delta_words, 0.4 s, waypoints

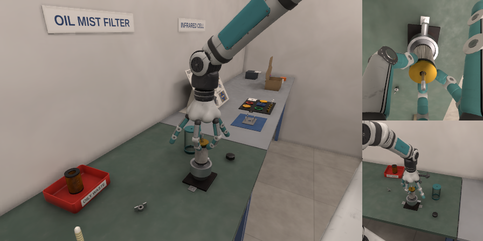R 70 336 585, 1 100 0, 19 0 -98, 38, tips 0 -26 146, 100 -33 140, 16 22 145, -16 22 146, -93 -30 144. Base. Camera 483, 0 40 91, 100 -1 0

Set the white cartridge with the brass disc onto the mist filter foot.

R down 13 tipaway 0 close 15t500513493i499501501m493490495r507489494l500500500 B500499500
